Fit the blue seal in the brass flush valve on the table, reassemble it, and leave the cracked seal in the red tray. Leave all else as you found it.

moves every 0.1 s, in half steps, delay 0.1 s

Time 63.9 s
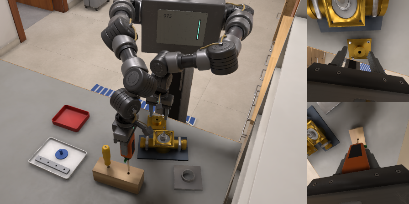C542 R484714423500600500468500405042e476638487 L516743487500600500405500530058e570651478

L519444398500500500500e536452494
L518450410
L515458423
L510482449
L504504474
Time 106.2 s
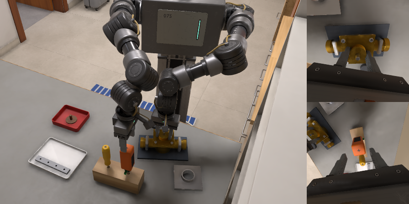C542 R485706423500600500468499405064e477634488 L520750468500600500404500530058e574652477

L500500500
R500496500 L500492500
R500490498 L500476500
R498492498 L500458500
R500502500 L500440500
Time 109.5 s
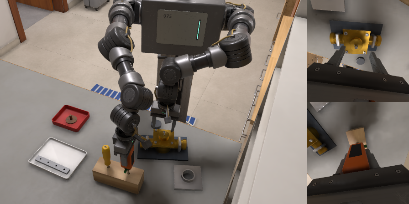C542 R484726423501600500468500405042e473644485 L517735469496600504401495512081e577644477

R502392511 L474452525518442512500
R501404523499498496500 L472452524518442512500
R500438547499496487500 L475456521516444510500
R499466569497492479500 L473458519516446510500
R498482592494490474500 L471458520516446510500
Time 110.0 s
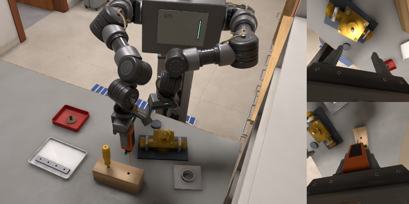C542 R484707433510599498472501404042e457628491 L510722475479597514411487457080e583644475

R498486606493488470500 L470456522516444510500
R503486615493488468500 L473452520518442512500
R506488616495488466500 L475452519518442512500
R506492616495488466500 L475452519518442512500
R504494618495488466500 L471454518518440512500
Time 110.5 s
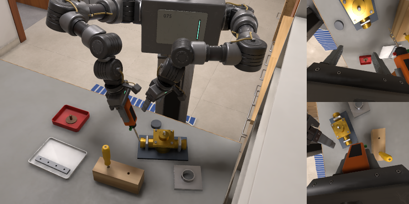C542 R484704459534594494481501402042e418632508 L504712480464592513441489420080e589646474

R501492615495488468500 L469454518518440512500
R501490613495488468500 L471452518518442512500
R502492593496490474500 L478456516516448510500e504492501
R503494566498494481500 L483464513512456509500
R504496536500496490500 L488478508509472506500
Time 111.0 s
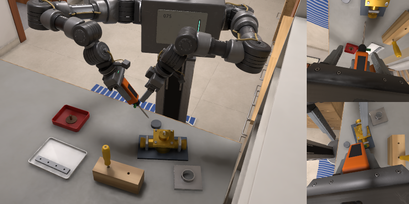C542 R484702484555583493489499401042e397642527 L497701484451587505486498401080e591646474

hold
hold
R500500498500500498500
hold
R500498502 L502498502
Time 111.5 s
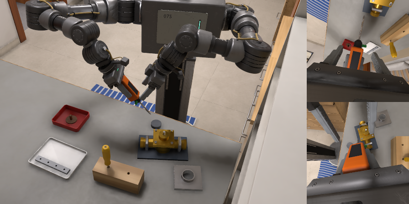C542 R484702485557582495490500400042e396643529 L496700484450586505491500400080e591646474

hold
hold
hold
hold
hold
L496510501
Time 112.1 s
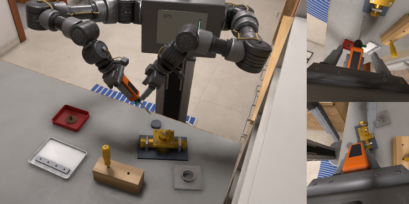C542 R484702485557582494490500400042e396643529 L497699484450586505491500400080e591646474

L487524501
L477542503
L470552504
L470550504
L476542507
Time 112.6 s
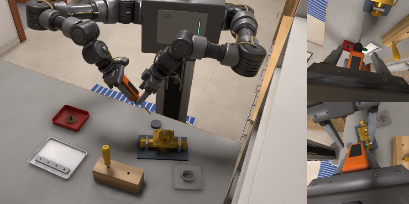C542 R484702485557582494490500400042e396643529 L492708484450586505490500400080e586653474

L487526513
L498510520498500500500
L503500521
L503500521
hold
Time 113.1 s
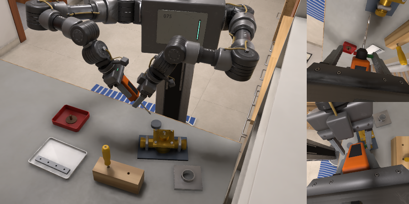C542 R484702485557582495491500400042e396643529 L489713488450587504491499400080e583656474

hold
hold
L502498492
L502494482
L508480481
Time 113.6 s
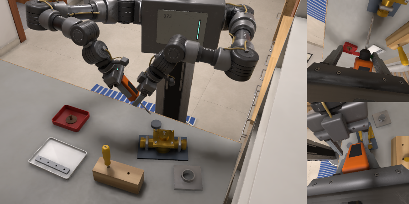C542 R484702485557582494490500400042e396643529 L489713487450587504491499400080e584655474

L518464486
L528450492
L532444495
L527452498
L519468498
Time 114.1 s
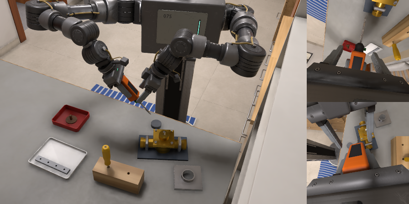C542 R485702485557582494490500400042e396643529 L496701485450587504491499400080e590648473

hold
L502496500
hold
hold
hold
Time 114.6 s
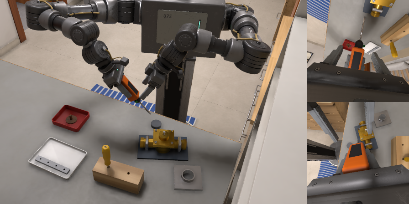C542 R484702485557582494490500400042e396643529 L497700485450587504491499400080e591647474

L502486498e503480503
R502498500500498502500 L505474495500504498492e507462506
R513500499498492508500 L514476483498512498500e513464505
R524500493496486516500 L528490467497524493500
R538502488495480521500 L545516445494538490500
R546504486496476528500 L560538427492550488500
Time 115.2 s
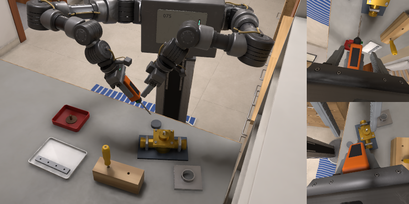C542 R488703484550587497499497400042e402639521 L501697478455589510475498403072e594640474

R548508486495474530500 L566552418491556486500
R544506485493474529500 L566552418491556486500
R541504489493474529500 L562550424489556485500e473468512
R541502489493474529500 L564550424489556487500e460466514
R544502487494474527500 L567548423486556489500
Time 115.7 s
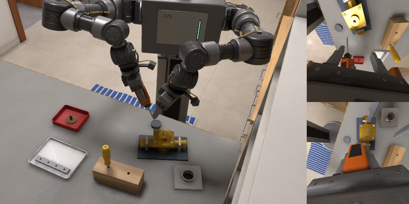C542 R500705480525597502524496403042e427628504 L518710458475594521431498427072e590636476

R546502486496474528500 L571550424486556489500
R547504484495474530500 L575552423484558490500
R540504485494476527500 L576550425483556492500
R531512491496482520500 L579552430483556494500
R517518496497488512500 L579552432483556494500
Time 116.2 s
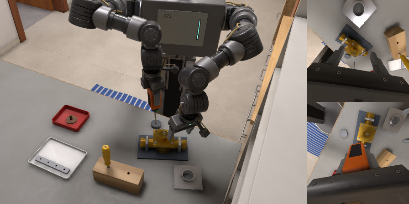C542 R510706477503600501543499410042e453621495 L536722440490598518407497465072e581637477

R504514499 L577552431482556496500e510534490
R500504500 L575550431482556498500e515544487
L577550433482554498500e524552485
L573546439482552496500e526550485
L556536453486540497500e519538490
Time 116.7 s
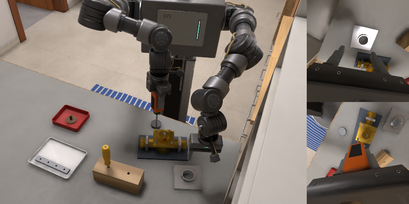C542 R511709476500600500546500411042e455622494 L556735423498600506401498513072e585648474

L538524470490526498500e513528495
L516510485496514499500
hold
hold
hold
